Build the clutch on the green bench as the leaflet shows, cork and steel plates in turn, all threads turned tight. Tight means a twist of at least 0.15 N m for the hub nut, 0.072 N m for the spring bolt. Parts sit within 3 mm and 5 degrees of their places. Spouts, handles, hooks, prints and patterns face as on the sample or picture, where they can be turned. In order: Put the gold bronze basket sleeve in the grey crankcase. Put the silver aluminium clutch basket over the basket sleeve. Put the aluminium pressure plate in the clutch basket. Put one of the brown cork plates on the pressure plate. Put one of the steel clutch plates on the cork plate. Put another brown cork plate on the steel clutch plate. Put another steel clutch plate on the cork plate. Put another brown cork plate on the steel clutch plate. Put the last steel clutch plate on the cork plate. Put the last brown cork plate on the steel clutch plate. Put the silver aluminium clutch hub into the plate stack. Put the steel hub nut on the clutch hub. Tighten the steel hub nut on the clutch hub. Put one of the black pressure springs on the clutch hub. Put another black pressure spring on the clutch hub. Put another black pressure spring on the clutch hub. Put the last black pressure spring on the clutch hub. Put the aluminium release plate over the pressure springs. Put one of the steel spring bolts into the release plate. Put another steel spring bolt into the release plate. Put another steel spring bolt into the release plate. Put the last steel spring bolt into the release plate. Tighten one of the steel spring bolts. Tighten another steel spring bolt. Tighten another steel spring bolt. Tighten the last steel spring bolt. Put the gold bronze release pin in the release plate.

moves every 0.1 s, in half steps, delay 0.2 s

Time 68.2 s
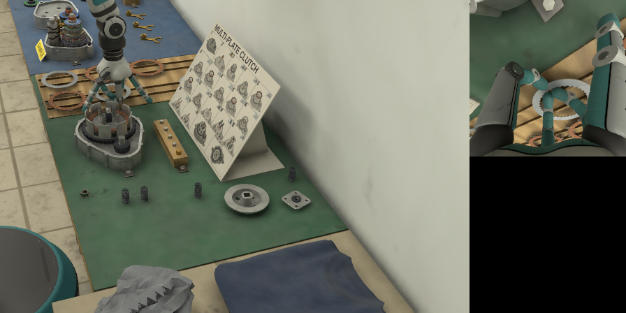C536 R421760675500600500464500593013t500486631i599468640m508513632r492513632l402468641e381606653

R496428425500530500500
R494432412500536500500
R494444404500540500500
R496454397500540500500
R496460394499540501500
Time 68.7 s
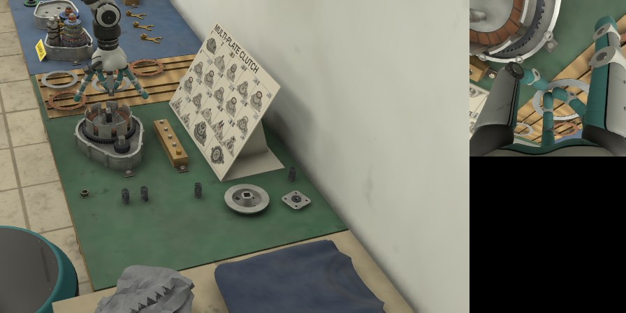C536 R420745661501600500484500599013t500486631i598468641m508513632r492513632l403468642e371593639

R494466393499540501500
R494472393499538501500
R496484397500534500500
R496498405499528499500
R496510428497520500500
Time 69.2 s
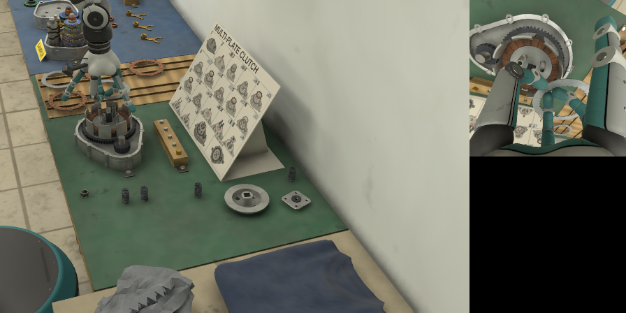C536 R419733630500600500524500597013t500486631i597468641m508513632r492513632l403468642e362587625

R497514452499512501500
R499510476
hold
R500500500499500499500
hold
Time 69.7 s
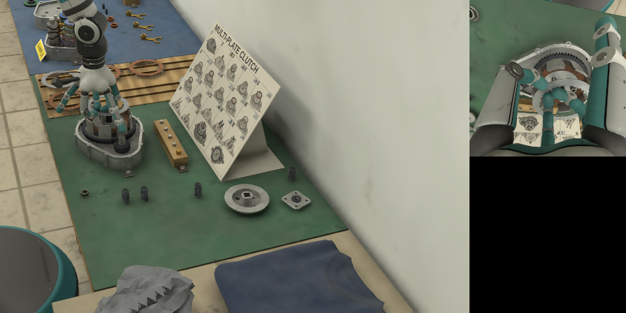C536 R419735613500600500540500592013t500486631i597468641m508513632r492513632l403468642e363587619

hold
R497512500
R499524501
R499526501501500501500
R500522500
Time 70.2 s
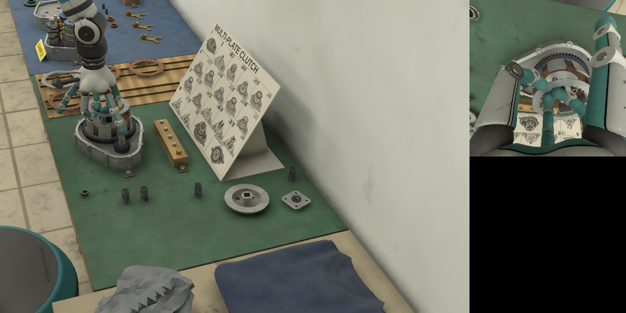C536 R419736614501600499540500592013t500486631i597468641m508513632r492513632l403468642e364588619

R499520499
R499518499
R499518499
R500516500
R500510500
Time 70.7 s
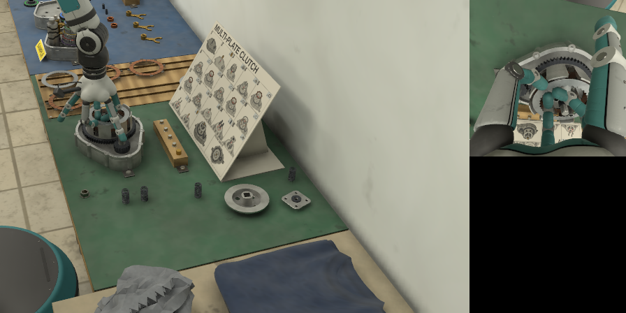C536 R419743614500600500540500592013t500486631i597468641m508513632r492513632l403468642e370591618

hold
hold
Rr500498499l496499497
Rt500501500i504499497m500499499r500499499
Rt500498501i509497493m501500500r499500500l491497494
Rt500497502i511496492m501501501r498501501l484495488
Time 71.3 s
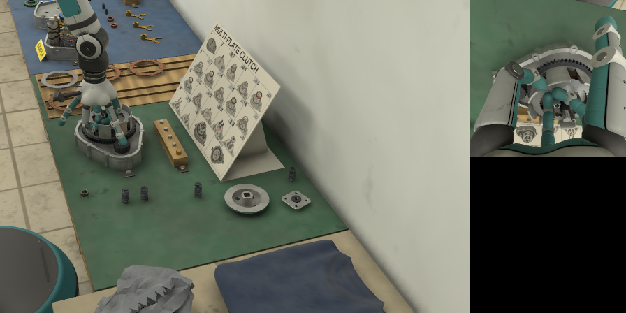C536 R419745614500600500540500592013t500486631i597468641m508513632r492513632l403468642e372592618

Ri512496491m502501501
Rt500497501i508497493m502502501l490497492
Rt500499500l494498495
Ri503499497m501502501r499501501
hold
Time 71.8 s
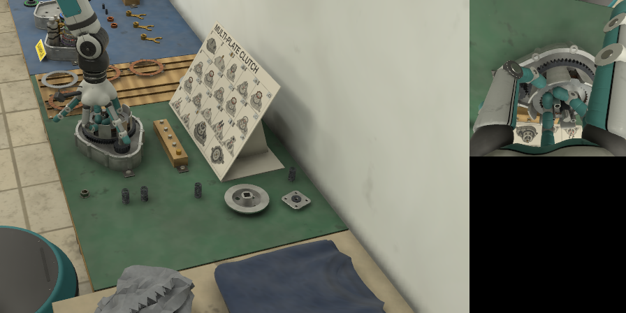C536 R419745614500600500540500592017t500483633i610464631m510513632r490513632l389464631e372592618

R497496500
R497484500
R499470501
R500458511500498500500r500500499
R504452527500494500500m499500500
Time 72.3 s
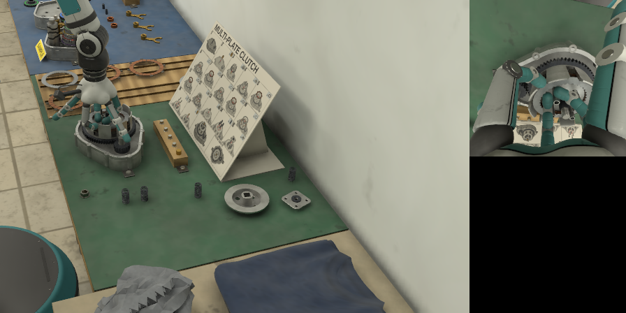C536 R419743614500600500540500592019t500483632i611464631m511514633r489514633l389464630e371592618

R510450552500490500500
R513452575500486500500
R513464592500482500500
R513482600500482500500
R510498603501480501500
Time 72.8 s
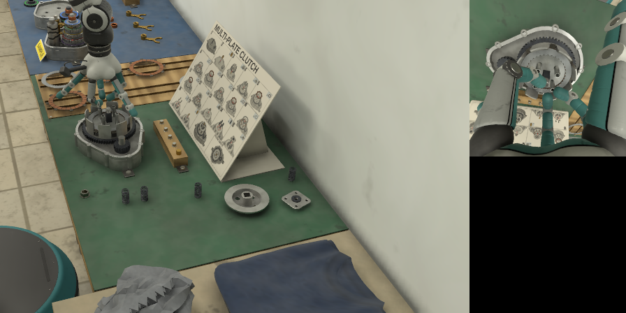C536 R422731627500600499532500595019t500483632i611464630m510514633r490514632l389464630e361587623

R508506605503478500500
R506510605503478500500
R506512605503478500500
R507512603500476500500
R507512603500476500500
